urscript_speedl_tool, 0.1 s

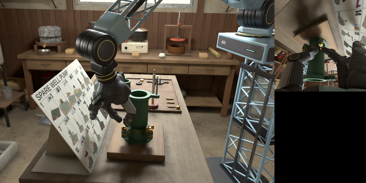R -44 374 677, 22 93 30, -84 2 55, 9, tips 0 -18 175, 30 109 170, 0 15 177, -30 109 170. Base. Camera 1392, 1 37 93, 100 -2 0

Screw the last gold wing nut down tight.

speedl(in_tool([0.025, -0.026, -0.038, -0.19, 0.07, -0.96]), a=5)
rq_move(200)
set_thumb([0.000, -0.041, 0.002])
set_index([0.000, 0.031, -0.022])
set_middle([0.000, 0.039, 0.003])
set_ring([0.000, 0.024, -0.022])
set_base([0.000, 0.000, 0.00])
